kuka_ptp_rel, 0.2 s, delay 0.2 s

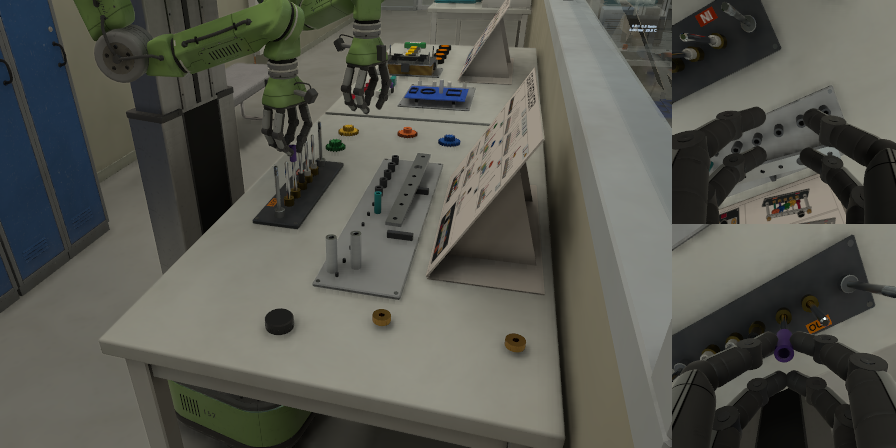R joints -26 -63 65 104 129 136 -99, 257 -111 125, -1 0 -100, -27 -96 0, 8, tips 18 -12 147, 18 13 146, -18 8 147, -18 -4 146. L joints -23 -51 87 76 122 145 39, 350 84 171, 0 0 -100, 28 96 0, 29, tips 18 22 146, 18 -23 147, -18 -22 146, -18 22 146. Torso joints 831. Base. Camera 848 -1028 544, -41 77 -49, 89 45 -3

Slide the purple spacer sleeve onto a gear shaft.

R: PTP_REL {A1 -2.71, A2 1.20, A3 -4.57, A4 1.62, A5 1.30, A6 -5.39, A7 5.87}
R: GRIP(0.0)
L: PTP_REL {A1 0.05, A2 0.03, A3 0.00, A4 -0.04, A5 0.02, A6 -0.01, A7 -0.04}
L: GRIP(29.3)
